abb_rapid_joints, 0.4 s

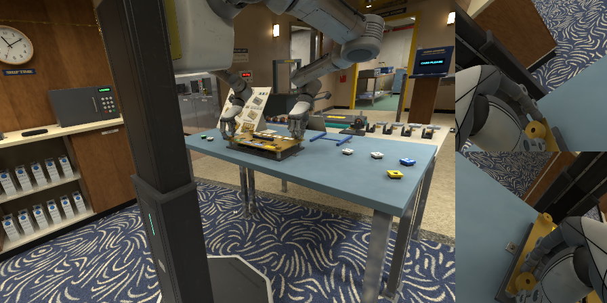R joints 60 32 -80 88 101 -88 -115, 500 -117 915, 0 1 -100, -100 2 0, 20, tips 15 32 135, 25 68 136, 7 67 135, -11 43 71. L joints 63 48 -100 122 95 -66 -100, 338 174 914, 1 -1 -100, 100 3 1, 19, tips 16 -32 134, 27 -68 135, 6 -67 134, -11 -46 60. Torso joints 918. Base. Camera -352 -622 1196, 61 72 -33, 74 -66 -9
T_ROB_R: MoveAbsJ [59.9,32.5,-80.2,88.1,101.5,-88.1,-115.3], vmax, fine, tool0;
T_ROB_R: g_MoveTo 19.8;
T_ROB_R: Set_thumb [15.4,31.5,134.8];
T_ROB_R: Set_index [25.4,67.9,135.8];
T_ROB_R: Set_middle [6.9,67.2,135.4];
T_ROB_R: Set_ring [-10.6,43.3,71.0];
T_ROB_L: MoveAbsJ [62.6,48.0,-100.3,122.0,95.0,-66.1,-99.6], vmax, fine, tool0;
T_ROB_L: g_MoveTo 19.4;
T_ROB_L: Set_thumb [15.5,-32.0,134.1];
T_ROB_L: Set_index [26.5,-68.3,135.3];
T_ROB_L: Set_middle [6.5,-66.8,134.3];
T_ROB_L: Set_ring [-10.7,-46.1,60.4];
Set_torso [918.0];
Set_base [0.0,0.0,0.0];

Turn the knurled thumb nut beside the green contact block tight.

T_ROB_R: MoveAbsJ [57.3,36.4,-77.4,90.6,103.2,-80.1,-101.7], vmax, fine, tool0;
T_ROB_R: g_MoveTo 1.3;
T_ROB_R: Set_thumb [17.9,56.5,125.3];
T_ROB_R: Set_index [24.1,54.7,131.3];
T_ROB_R: Set_middle [6.0,56.4,130.5];
T_ROB_R: Set_ring [-10.6,43.8,68.0];
T_ROB_L: MoveAbsJ [59.0,53.0,-97.1,123.0,95.1,-58.3,-88.1], vmax, fine, tool0;
T_ROB_L: g_MoveTo 29.0;
T_ROB_L: Set_thumb [14.4,-27.1,133.6];
T_ROB_L: Set_index [26.0,-73.9,135.2];
T_ROB_L: Set_middle [6.5,-72.9,134.1];
T_ROB_L: Set_ring [-10.7,-45.1,63.4];
Set_base [0.1,0.0,0.0];
